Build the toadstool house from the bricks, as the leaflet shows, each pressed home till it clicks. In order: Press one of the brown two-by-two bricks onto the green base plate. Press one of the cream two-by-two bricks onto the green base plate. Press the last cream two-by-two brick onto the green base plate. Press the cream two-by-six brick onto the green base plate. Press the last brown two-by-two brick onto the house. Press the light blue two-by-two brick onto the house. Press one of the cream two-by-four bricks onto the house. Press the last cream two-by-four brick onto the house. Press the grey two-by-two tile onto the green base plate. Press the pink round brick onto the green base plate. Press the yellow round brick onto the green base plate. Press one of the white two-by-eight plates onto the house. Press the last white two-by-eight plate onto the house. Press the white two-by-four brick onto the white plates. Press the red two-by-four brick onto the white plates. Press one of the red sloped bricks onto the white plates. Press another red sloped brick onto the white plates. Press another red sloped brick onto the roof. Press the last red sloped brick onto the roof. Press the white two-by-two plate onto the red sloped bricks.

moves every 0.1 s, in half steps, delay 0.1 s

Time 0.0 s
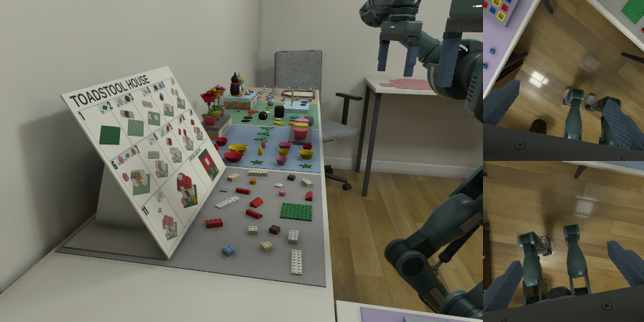C520 R605534504500600500477500597110e611492578 L589526387500600500477500597110e661491375

hold
B503502496
B512506486
B525511473
B537516461
B546519451
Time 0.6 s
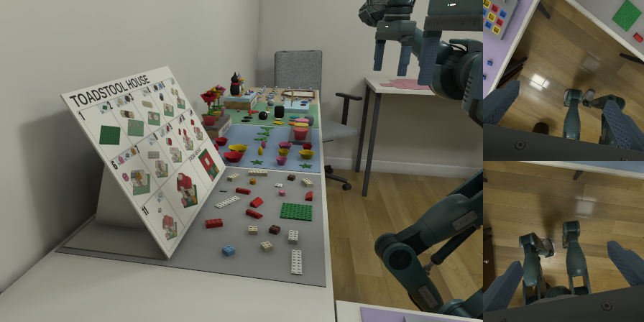C520 R598534504500600500484500599110e609492577 L573526389500600500484500599110e644491372

B553522443
B557523439
B558523438
B555522441
B550521446
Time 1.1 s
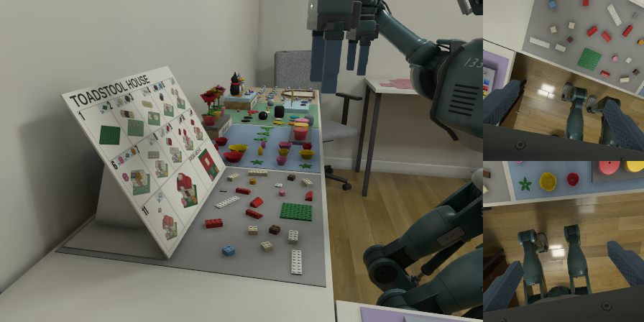C520 R575534507500600500507500600110e603492576 L525527400500600500507500600110e590491369

B541517455
B531513465
B520508478
B508504491
hold
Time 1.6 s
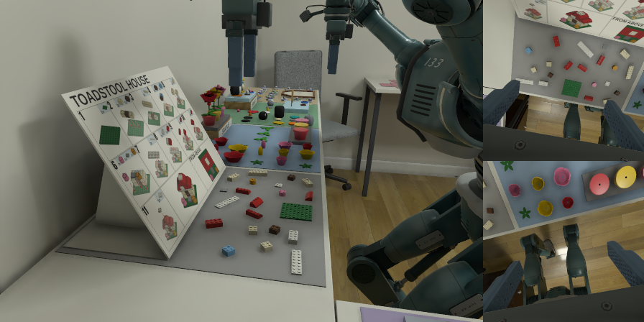C520 R564534511500600500518500598110e600492577 L502527411500600500518500598110e564491372

hold
hold
hold
hold
hold
hold
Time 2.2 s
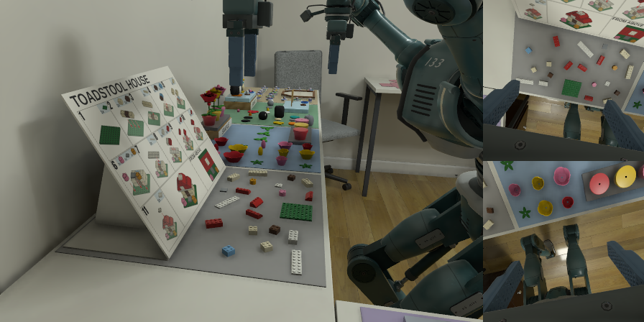C520 R565534511500600500518500598110e600492576 L503526410500600500518500598110e564491371

L501502504502498499500
L501504510504496499500
L502508516508494500500
L505510524512492499500
L506512529516488498500
L508512535517486495500
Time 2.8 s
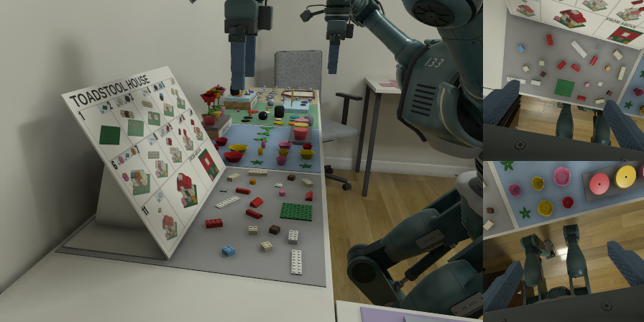C520 R565534511500600500518500598110e600492576 L504528415501600507512493599110e564493370

L510512543521482494500
L514512550525478491500e502506491
L517512553528476488500
L520508559529472486500
L524506564532468481500
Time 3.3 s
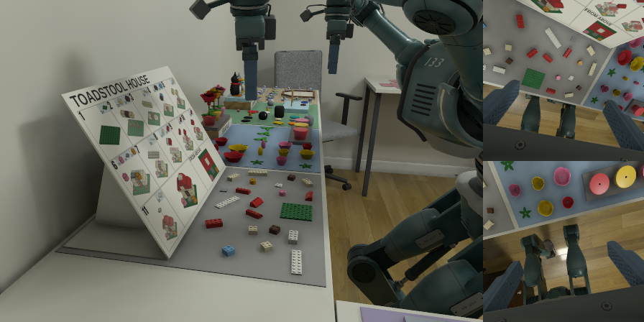C520 R565534511500600500518500598110e600492576 L507532428505595530491471595110e564496367

L527500567534466474500
L529494569537464469500
L532488570537460463500
L536480569538458456500
L537472566537456448500
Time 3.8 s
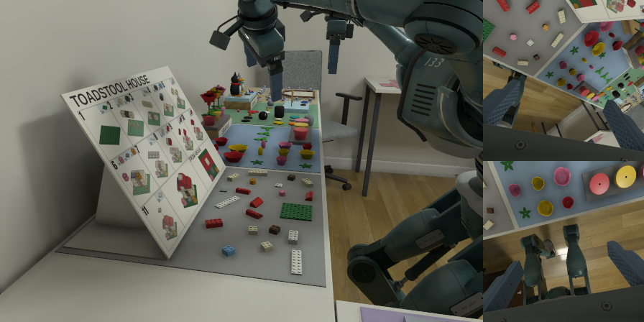C520 R564534511500600500518500598110e600492576 L514531445513580559455452575110e563500364

L536466563535456440500
L533460557535456432500
L528454550535456424500
L524450543535458416500
L520448536533460410500
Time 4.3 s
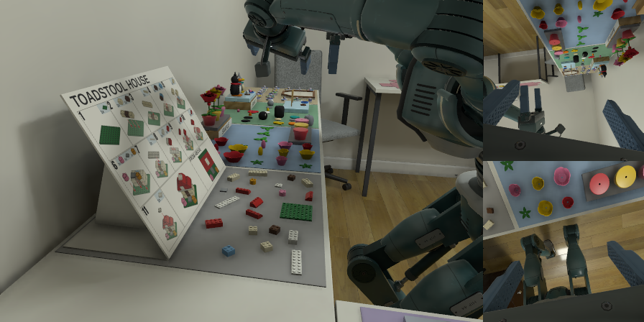C520 R564534511500600500518500598110e600492577 L523521461518545587408477531110e565506359

L514450527529462403500
L505452519529466396500
L499458513528470391500
L491464505528472384500
L481472499529472382500e513528480
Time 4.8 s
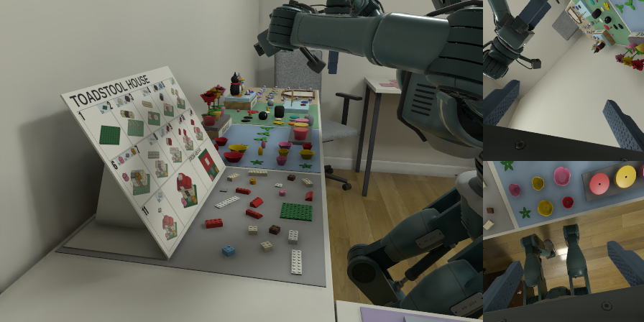C520 R564534511500600500518500598110e600492577 L526508468507504600421561503110e567512354

L463482494530470377500e510530483
L445490488529466382500e507524488
L430500486525462396500
L420512481521458411500
L421522476514456423500
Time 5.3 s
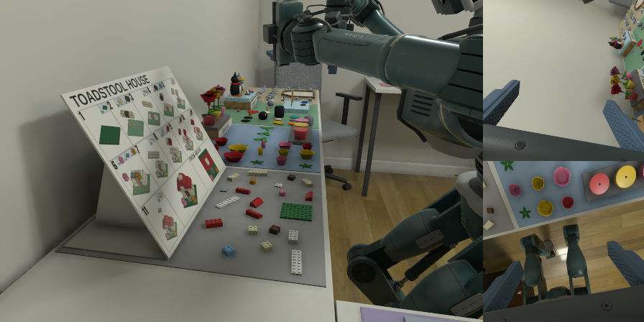C520 R565534511500600500518500598110e600492576 L512504466463489592522595520110e569519350

L430532472510458431500
L441542469507458434500e486506510
L455556465502460433500e486506510
L471562464500462434500e488502510
L488566464499464436500e490500509
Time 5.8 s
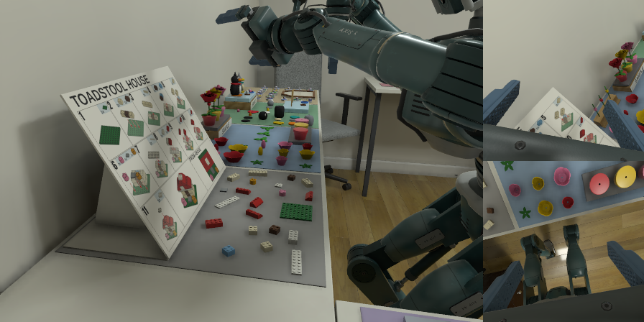C520 R564534511500600500518500598110e600492576 L497514459434514574561567542110e567519352

L502570464497466438500e490502509
L517568464494468440500e488504510
L532566464490470441500e488502510
L542562463489474445500e490504509
L548556464487476447500e491504507
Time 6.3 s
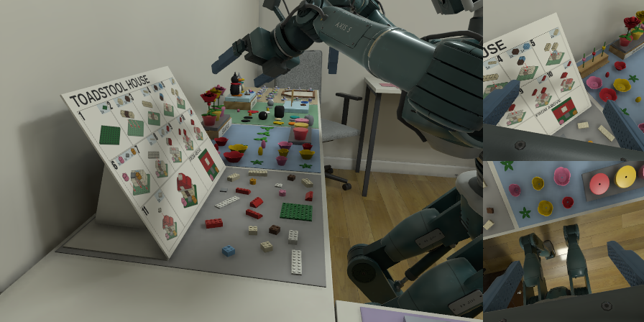C520 R564534511500600500518500598110e600492576 L501534448437560549573524564110e564520355

L554550464484478450500e488506510
L557540466483482455500e490504509
L559534465482484457500e491504507
L559526465481486462500e491504507
L559520465482488466500e493502506
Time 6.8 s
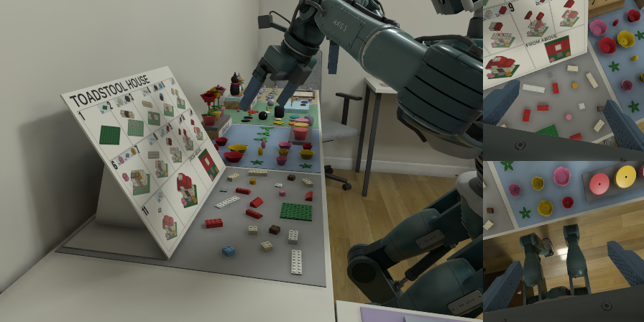C520 R565534511500600500518500598110e600492576 L514545440460586531567505574110e562522356

L555516466483490467500e493504506
L551510467482492472500e493504506
L545506469483494476500e495502505
L540502472484496480500e495500505
L534500474484496481500e493502506
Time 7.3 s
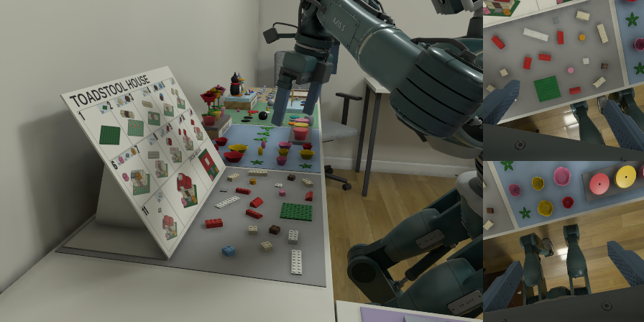C520 R565534511500600500518500598110e600492576 L530548430487598511560499580110e560523358

L529498477487496485500e495500505
L522498481490498488500e497504503
L517498487491498490500
L514498490494500493500
L509498493497500497500
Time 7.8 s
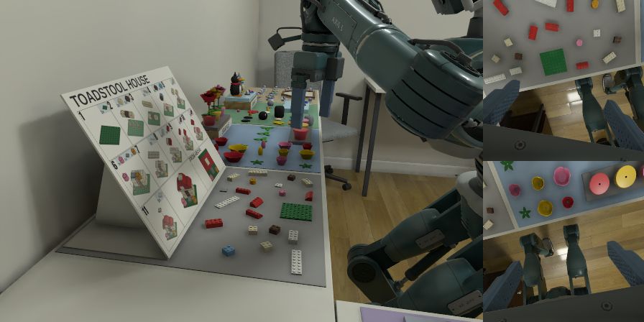C520 R565534511500600500518500598110e600492576 L537548425498600502558500582110e559523358

hold
hold
R505500524 L498520523499498498460e491490513
R509500547 L497540549499496498460e484480523
R509502564 L493554566500496500460e474486534
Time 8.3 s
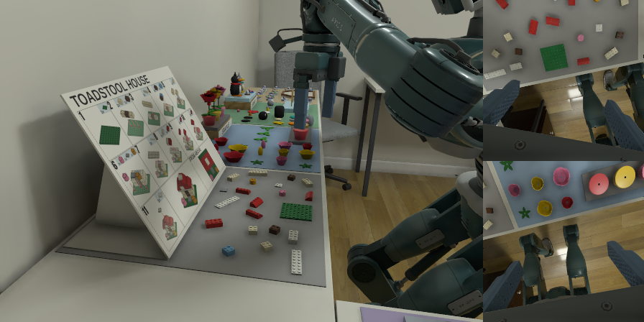C520 R565534514500600500518500598110e603494580 L537551428501600500557500582103e557521361

R511500568 L493560572500494500460e465498545
R509500562 L494564574502494499460
R508500552 L494564574502494499460
R506500529 L494564574502494499460
L493564572502494499462
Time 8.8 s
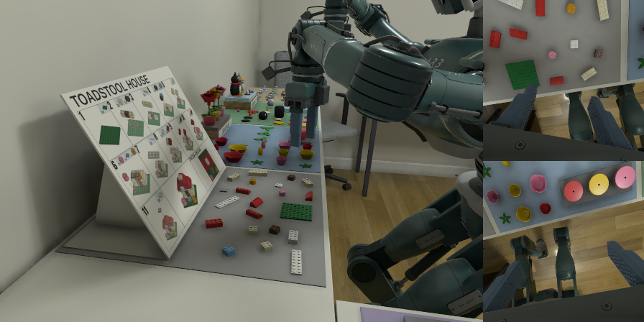C520 R568534530499600500518501598110e611501588 L536568447501600500552500585058e547524376

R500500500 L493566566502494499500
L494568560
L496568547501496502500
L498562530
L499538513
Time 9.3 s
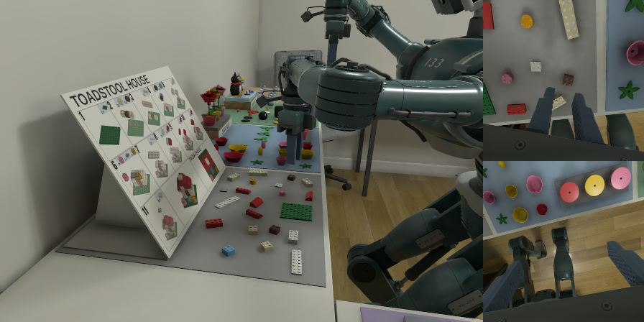C520 R568534531500600500518500598110e611501588 L534584462501600500549500587025e542530387

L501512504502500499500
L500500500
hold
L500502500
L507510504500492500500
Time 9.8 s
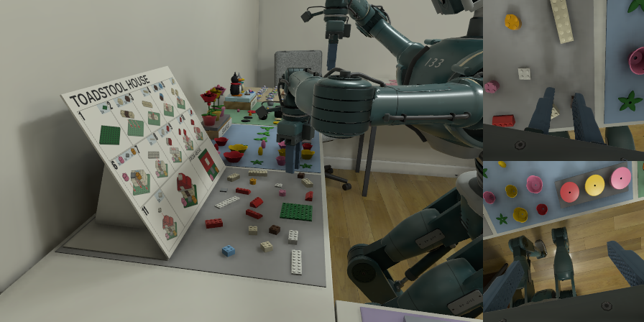C520 R568534530500600500518500598110e611501588 L534589464501600500548499588025e541533389

L515520508500486500500
L512524505500490500500
L504522501
hold
L499516498498500501476
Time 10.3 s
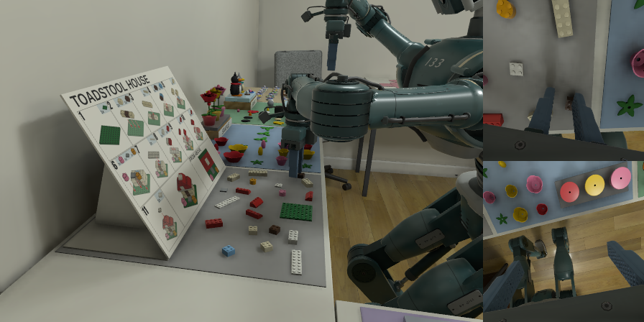C520 R568534530499600500518500598110e611500588 L536593465501600501542499591024e541535390

hold
hold
hold
hold
hold
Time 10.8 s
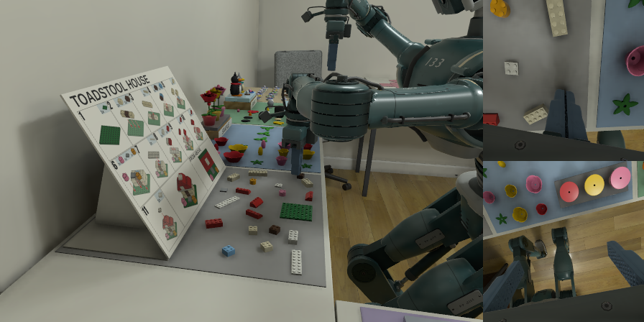C520 R568534531499600500518500598110e611501588 L537593466501600502542498591000e541535390

L497506490
L497488490
L495474476498498501500
L495472452500492500500
L492486427500488500500
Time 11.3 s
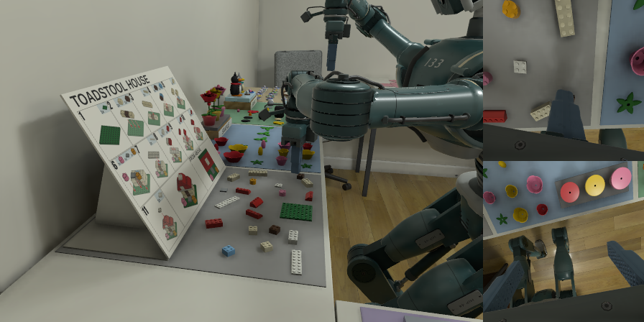C520 R568534530500600500518500598110e611501588 L536589462501600501541499591000e542533385

L490498411498486501500
L490502403498486501500
L491504401500486500500
L491504401500488500500
L492504403498488499500
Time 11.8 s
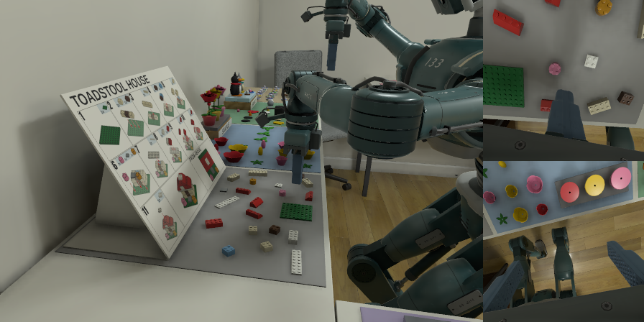C520 R568534530500600500518500598110e611501588 L534589440500600501530499596000e552534366

L492510417498486499500
L495518443500486500500e537500463
L497518468500490500500
hold
hold
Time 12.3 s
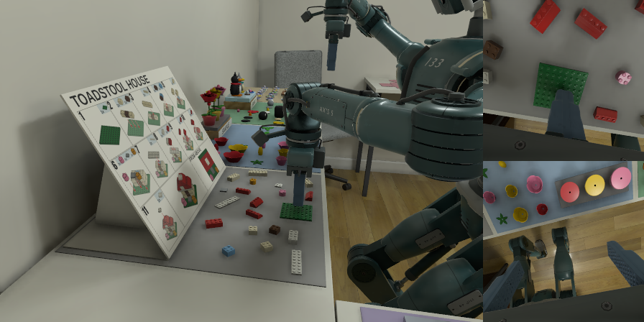C520 R568534530500600500518500598110e611501588 L532592421501600501518499598000e564535352

hold
L500500500
L500494500500500500540
L500468500500500500540
L498438501498500501540
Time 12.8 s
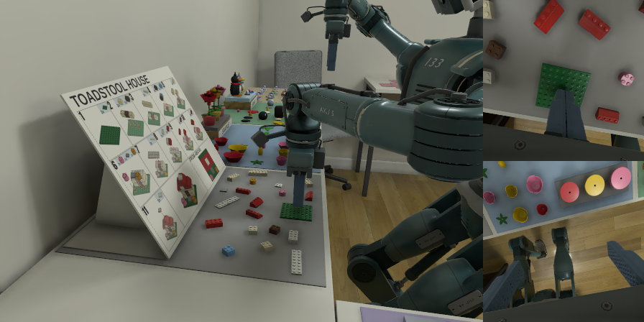C520 R568534530500600500518500598110e611501588 L532589421501600501518499598008e564534352

L500416500498500501540
L500408500500500500540
L499416498500500500534
L499432498
L500460500
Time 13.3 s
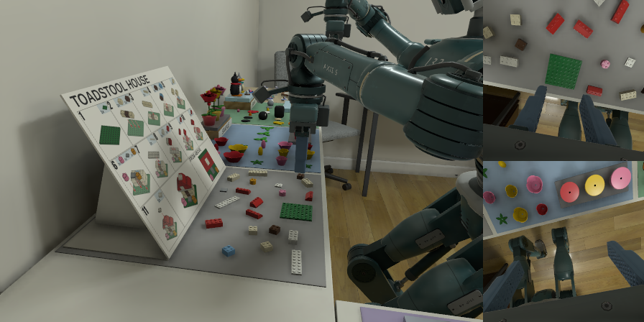C520 R568534530500600500518500598110e611500588 L532569420500600500518500598049e563528353

hold
hold
hold
hold
L503512526500502500464e487490514
L509522554500506500500e469494531
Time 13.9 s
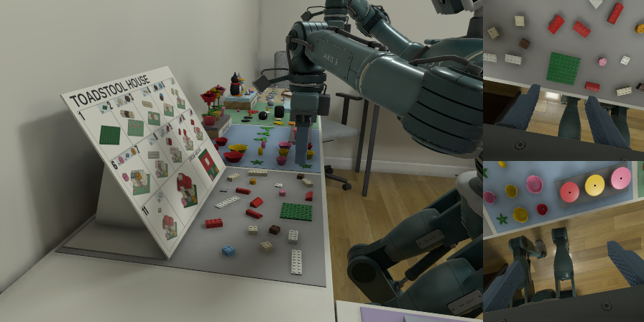C520 R568534530500600500518500598110e611501588 L532566423501600500519500598056e562526355

L512528573500510500500e457498547
L514532581500510500500e452504557
L515534585500510500500e450508566
L513534586502512499500e454508567
L513534584502512499500
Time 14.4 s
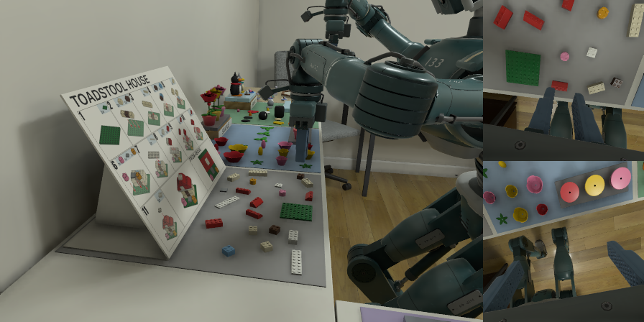C520 R568534530500600500518500598110e611500588 L536574442501600499527500596024e552527367

L515536583502510499500
L514540579502510499500
L512544572502510501500
L511552553
L507552533502504499500
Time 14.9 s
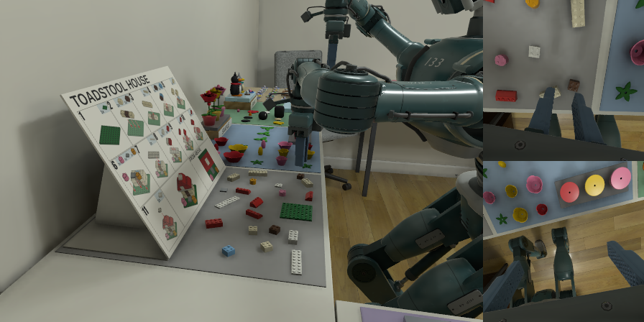C520 R568534530500600500518500598110e611500588 L539585463501600500536500593024e542531386

L502534516
hold
hold
L500498500
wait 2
L501504498
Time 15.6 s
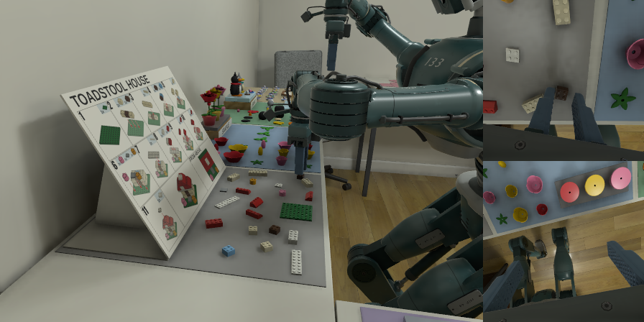C520 R568534530500600500518500598110e611500588 L540591466501600501537499593024e541535391

L501510496
L499516496
L499518498
L500512500
hold
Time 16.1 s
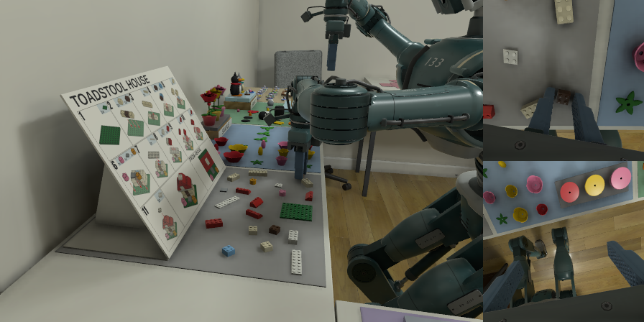C520 R568534530500600500518500598110e611500588 L540594466501600501537499593024e541536390

hold
L500500500500502500476
hold
hold
hold
L500498500
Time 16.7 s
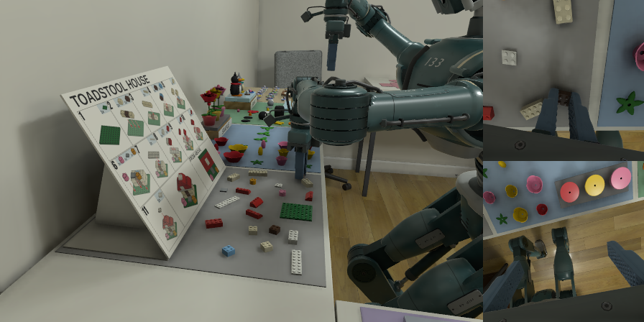C520 R568534530500600500518500598110e611500588 L540595466501600501538499592015e541537390

L499482498
Re499500498 L500464494500498500500e500474494
L495468468500494500500
L489480439500492500500
L485492415500490500500
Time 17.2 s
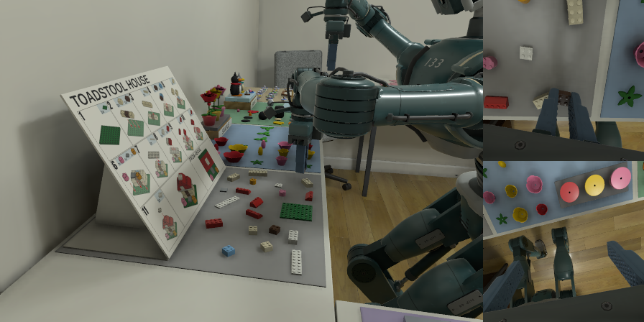C520 R568534530500600500518500598110e611501588 L538588459501600501535499594015e543533383

L484500405498488501500
L483504401498488501500
L483506401498490501500
L483506401500490500500e560498423
L484506405500488500500
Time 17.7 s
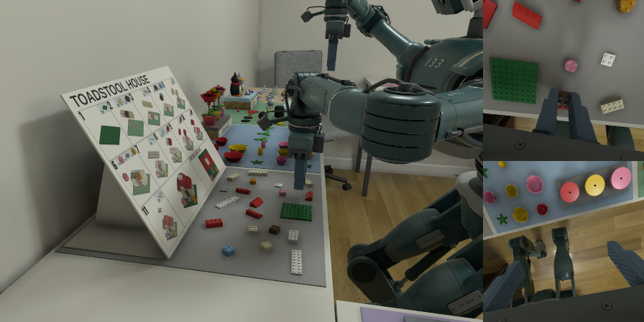C520 R568534530500600500518500598110e611501588 L534589432500600501525499597015e557533360

L488512428498488501500
L493518454498490499500
L496514478
hold
hold
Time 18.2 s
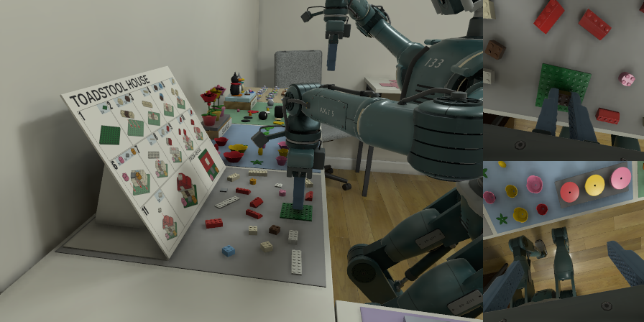C520 R568534530500600500518500598110e611501588 L532592420501600500518499598015e564535352

hold
hold
L498504499
L496506499
L498508499
L500506500
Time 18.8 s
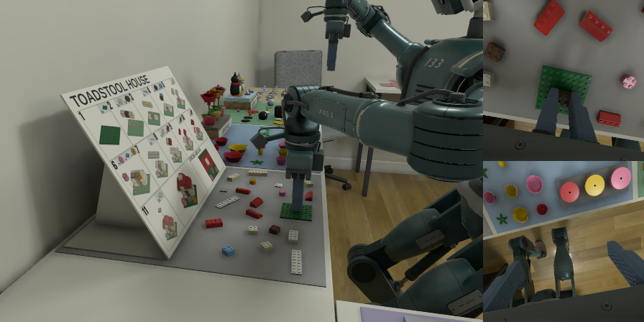C520 R568534530500600500518500598110e611501588 L531593420501600500518500598015e564535353

L499504496
L498502494
L498502499
L499502504
L499502502
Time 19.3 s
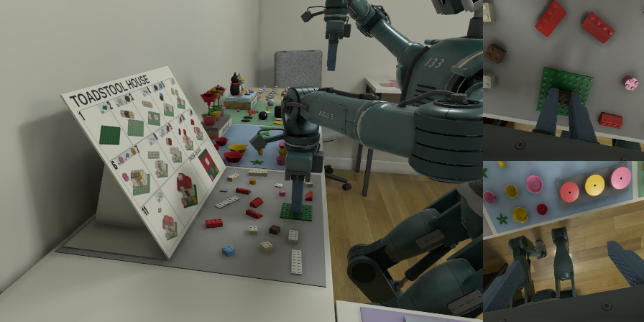C520 R568534530500600500518500598110e611501588 L531593420501600500518499598015e564535352

L499502496
L499502498
L499502504
L502508506
L501514502
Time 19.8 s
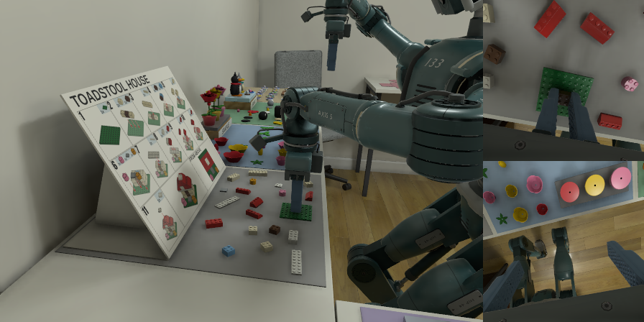C520 R568534530500600500518500598110e611501588 L531593420501600500518500598015e564535353

L502520501
L502522501
hold
hold
L502512501
L502502501500500500510
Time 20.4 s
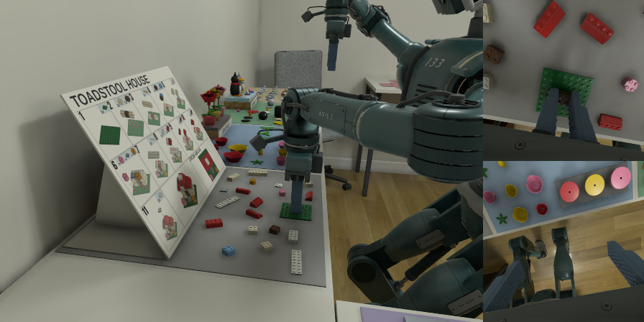C520 R568534530499600500518500598110e611501588 L531594420500600500518500598015e564535353

L502500501500500500506
hold
hold
L500498500
L498486501
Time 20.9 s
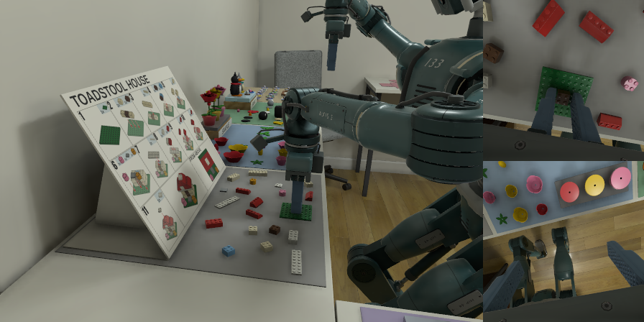C520 R568534530500600500518500598110e611501588 L531594420500600500518500598021e564535353

L497474497500502500504
L492476486500514500500
L485484469500528500500
L482492457500534500500
L478498452500534500500
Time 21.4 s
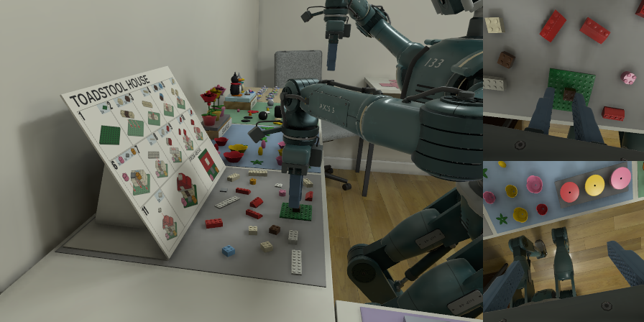C520 R568534530500600500518500598110e611500588 L529589417500600500528500596025e566534351

L478502450500534500500
L478502450500536500500e522496483
L476502451500536500500e521496486
L476504451500536500500e519498484
L478506450500534500500e520502488
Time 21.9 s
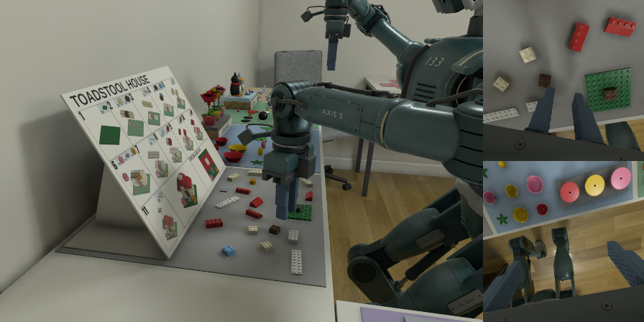C520 R568534530499600500518500598110e611500588 L523589404500600501558499581025e572534346

L478502450501534502500e518502489
L478502450499536502500e514502492
L478504452498536501500e510500491
L480506460500534500500e507500494
L486504471500532500500e505500496
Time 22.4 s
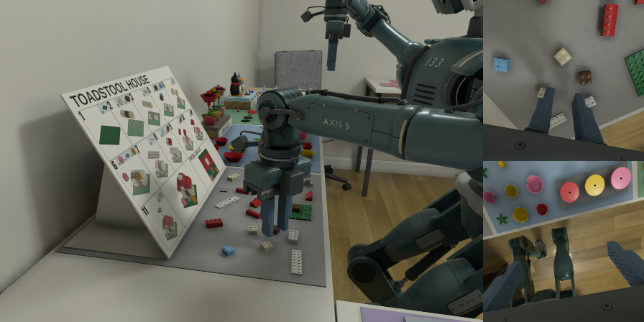C520 R568534530500600500518500598110e611500588 L517590390500600500582500558025e577534343

L491502484500520500500
hold
hold
hold
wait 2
L502500501
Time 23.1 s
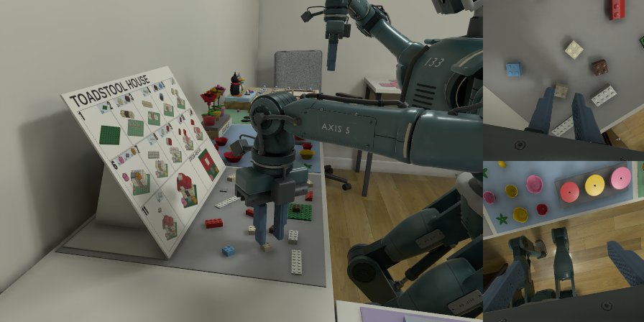C520 R568534530500600500518500598110e611500588 L515591386500600501589500545025e577534343

hold
hold
hold
L497506497
L494512493
L496516495
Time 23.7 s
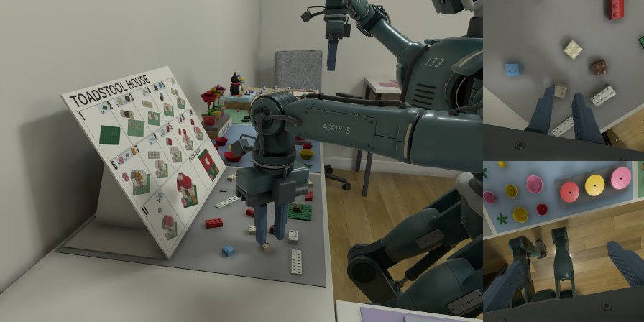C520 R568534530500600500518500598110e611500588 L515592385500600501589500545025e577534343

L499518498
hold
hold
L500500500
L500500500501502502475
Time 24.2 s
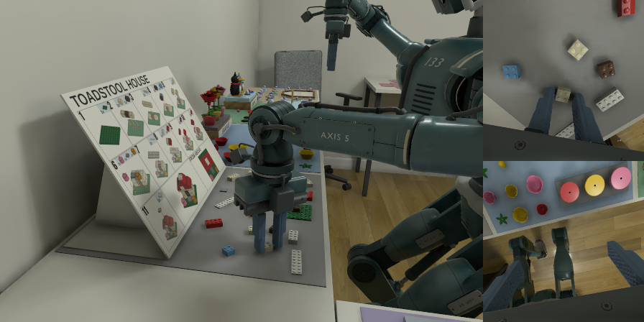C520 R568534530500600500518500598110e611500588 L515594385500600501589500545025e577535343

hold
L500500500500500500500
hold
hold
hold
L500490500
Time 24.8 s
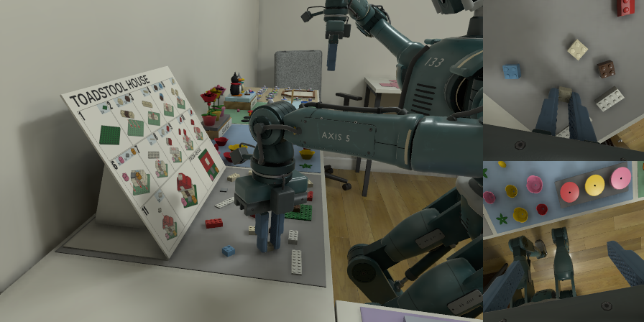C520 R568534530500600500518500598110e611500588 L515594385499600501590500545015e578535343

L500472500
L505464509500508500500
L514474529498522501500
L524486547498530501500
L530496556500534500500
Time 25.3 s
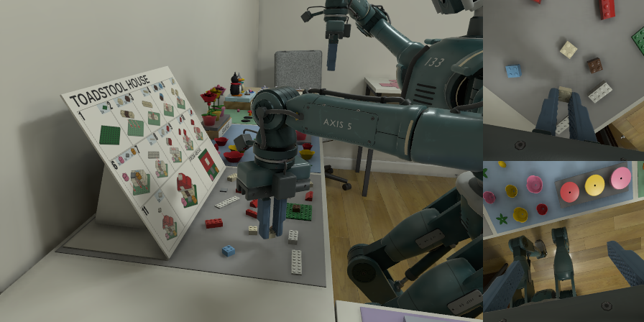C520 R568534530500600500518500598110e611500588 L516588388499600500593501537015e577534343

L534502561500534500500
L534504563500534500500
Re499500498 L532504564500534500500e477494515
L532506564499534498500
L530506556499534498500
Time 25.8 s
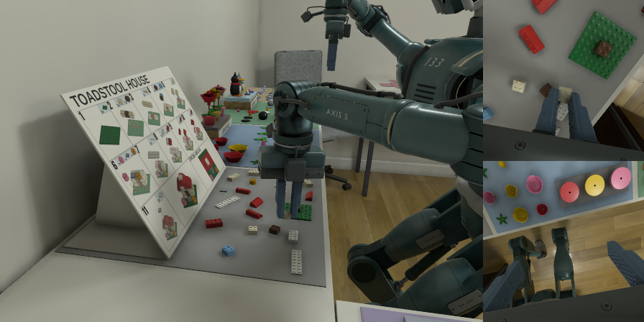C520 R568534530500600500518500598110e612500588 L526589406499600500600501503015e571533347

L525508545502534499500
L515508531502526499500
hold
L501500502500502500500
hold
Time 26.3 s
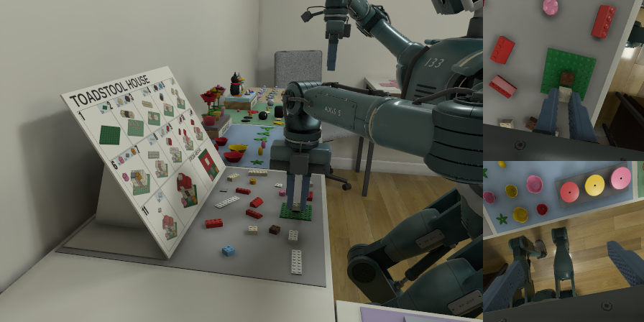C520 R568534530500600500518500598110e612500588 L530590415499600500598501481015e568534349

L500500500
L500506500
L502514501502500499500
L503516503
L503512503
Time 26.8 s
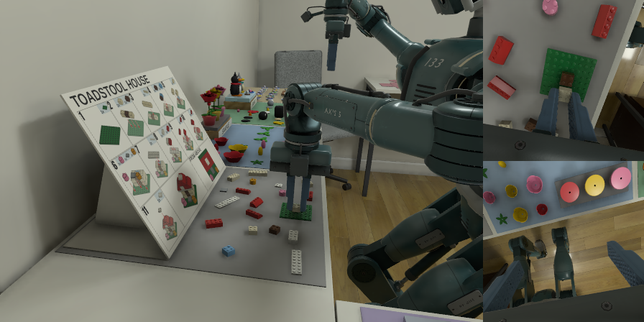C520 R568534530500600500518500598110e612500588 L530591415499600501598501482015e568534349

L501506504
L501504502
L498504501
L496504501
hold
